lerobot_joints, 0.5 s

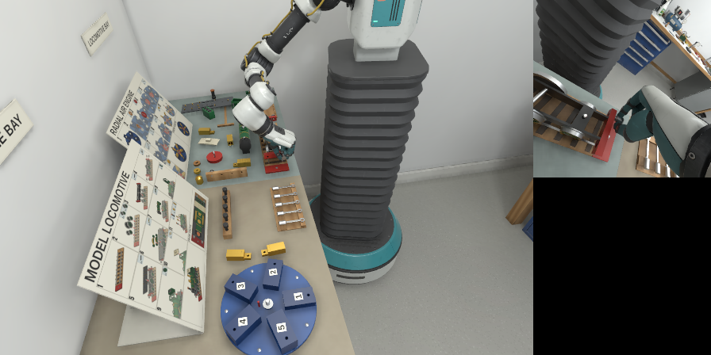R joints -7 46 113 83 -95 -80, 288 -308 902, -2 -1 -100, -19 98 0, 2, tips 15 34 124, 16 57 126, 7 45 63, -10 42 56, -22 42 51. Torso joints 449. Base. Camera 1099 -215 1553, -72 -14 -67, -13 99 -8
{"j1.pos": -7.1, "j2.pos": 46.1, "j3.pos": 112.5, "j4.pos": 83.0, "j5.pos": -95.0, "j6.pos": -79.9, "grip.pos": 2, "thumb_x.pos": 14.9, "thumb_y.pos": 34.2, "thumb_z.pos": 123.7, "index_x.pos": 16.0, "index_y.pos": 56.6, "index_z.pos": 125.5, "middle_x.pos": 6.7, "middle_y.pos": 45.1, "middle_z.pos": 63.5, "ring_x.pos": -10.1, "ring_y.pos": 42.5, "ring_z.pos": 56.1, "little_x.pos": -22.1, "little_y.pos": 41.6, "little_z.pos": 50.9, "t1.pos": 449.1, "forward.pos": 0.0, "left.pos": 0.0, "turn_left.pos": 0.0}

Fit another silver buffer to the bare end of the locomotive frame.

{"j1.pos": -8.6, "j2.pos": 47.7, "j3.pos": 113.3, "j4.pos": 84.1, "j5.pos": -93.4, "j6.pos": -80.0, "grip.pos": 0, "thumb_x.pos": 15.9, "thumb_y.pos": 40.7, "thumb_z.pos": 121.9, "index_x.pos": 17.0, "index_y.pos": 49.0, "index_z.pos": 123.5, "middle_x.pos": 6.7, "middle_y.pos": 45.1, "middle_z.pos": 63.0, "ring_x.pos": -10.4, "ring_y.pos": 42.8, "ring_z.pos": 56.5, "little_x.pos": -21.6, "little_y.pos": 41.6, "little_z.pos": 51.3, "t1.pos": 449.1, "forward.pos": 0.0, "left.pos": 0.0, "turn_left.pos": 0.0}
